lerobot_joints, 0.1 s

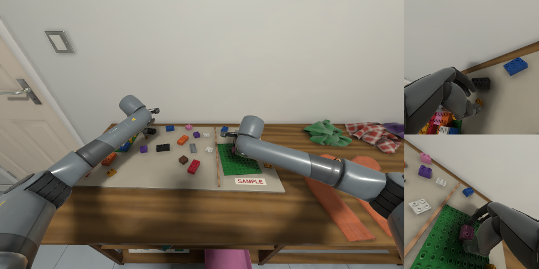R joints 58 55 -64 108 40 -76 75, 637 -137 42, 1 -1 -100, 99 -13 1, 21, tips 15 21 123, 26 71 125, 6 45 65, -14 43 58. L joints 50 50 -39 80 35 -79 59, 724 336 62, 0 0 -100, -88 -48 0, 28, tips 17 -25 124, 26 -69 125, 6 -69 125, -13 -40 67. Torso joints 537. Base. Head 3 38. Camera 137 4 505, 79 4 -61, 5 -100 0
{"right_j1.pos": 58.4, "right_j2.pos": 55.4, "right_j3.pos": -63.7, "right_j4.pos": 108.0, "right_j5.pos": 39.9, "right_j6.pos": -75.6, "right_j7.pos": 75.4, "right_grip.pos": 22, "right_thumb_x.pos": 15.2, "right_thumb_y.pos": 20.8, "right_thumb_z.pos": 123.0, "right_index_x.pos": 25.7, "right_index_y.pos": 71.2, "right_index_z.pos": 124.6, "right_middle_x.pos": 5.6, "right_middle_y.pos": 45.1, "right_middle_z.pos": 64.8, "right_ring_x.pos": -13.5, "right_ring_y.pos": 42.6, "right_ring_z.pos": 57.5, "left_j1.pos": 49.9, "left_j2.pos": 49.6, "left_j3.pos": -38.8, "left_j4.pos": 79.9, "left_j5.pos": 35.2, "left_j6.pos": -78.7, "left_j7.pos": 59.4, "left_grip.pos": 29, "left_thumb_x.pos": 16.8, "left_thumb_y.pos": -24.6, "left_thumb_z.pos": 123.5, "left_index_x.pos": 25.5, "left_index_y.pos": -68.8, "left_index_z.pos": 124.6, "left_middle_x.pos": 5.6, "left_middle_y.pos": -68.8, "left_middle_z.pos": 124.8, "left_ring_x.pos": -13.1, "left_ring_y.pos": -40.4, "left_ring_z.pos": 66.7, "t1.pos": 537.0, "forward.pos": 0.0, "left.pos": 0.0, "turn_left.pos": 0.0, "pan.pos": 2.8, "tilt.pos": 37.6}

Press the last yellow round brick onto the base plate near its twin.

{"right_j1.pos": 58.4, "right_j2.pos": 55.4, "right_j3.pos": -63.7, "right_j4.pos": 108.0, "right_j5.pos": 39.9, "right_j6.pos": -75.6, "right_j7.pos": 75.4, "right_grip.pos": 22, "right_thumb_x.pos": 16.2, "right_thumb_y.pos": 20.3, "right_thumb_z.pos": 123.0, "right_index_x.pos": 25.5, "right_index_y.pos": 71.5, "right_index_z.pos": 124.6, "right_middle_x.pos": 5.6, "right_middle_y.pos": 44.1, "right_middle_z.pos": 71.8, "right_ring_x.pos": -13.5, "right_ring_y.pos": 40.6, "right_ring_z.pos": 63.5, "left_j1.pos": 49.9, "left_j2.pos": 49.6, "left_j3.pos": -38.8, "left_j4.pos": 80.0, "left_j5.pos": 35.2, "left_j6.pos": -78.7, "left_j7.pos": 59.4, "left_grip.pos": 29, "left_thumb_x.pos": 16.9, "left_thumb_y.pos": -24.1, "left_thumb_z.pos": 123.5, "left_index_x.pos": 25.0, "left_index_y.pos": -68.9, "left_index_z.pos": 124.5, "left_middle_x.pos": 5.6, "left_middle_y.pos": -68.9, "left_middle_z.pos": 124.8, "left_ring_x.pos": -13.2, "left_ring_y.pos": -39.9, "left_ring_z.pos": 66.2, "t1.pos": 537.0, "forward.pos": 0.0, "left.pos": 0.0, "turn_left.pos": 0.0, "pan.pos": 2.8, "tilt.pos": 37.6}
